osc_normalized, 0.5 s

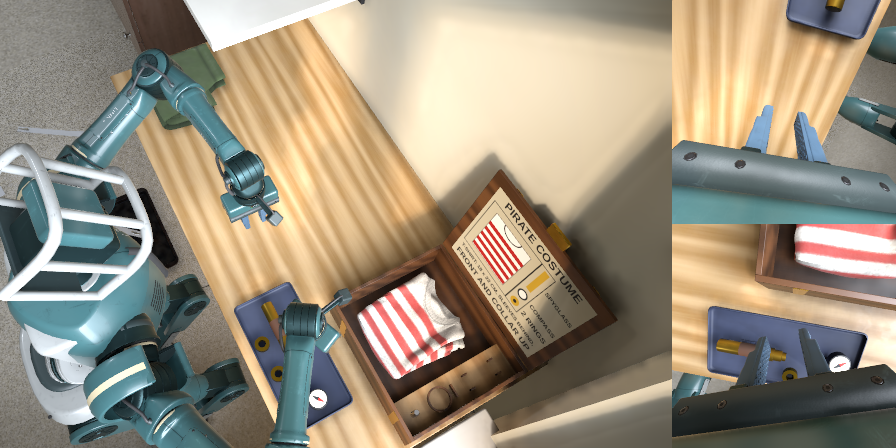R 392 -250 125, 21 10 -97, 38 -92 -2, 37. L 381 28 163, 1 0 -100, -100 1 -1, 28. Base. Camera 221 -516 1284, 25 36 -90, 87 -48 5

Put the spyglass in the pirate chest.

[-0.119, 0.128, -0.052, 0.042, -0.086, 0.537, 0.33, 0.000, 0.000, 0.000, 0.000, 0.000, 0.000, 0.49, 0.000, 0.000, 0.000]
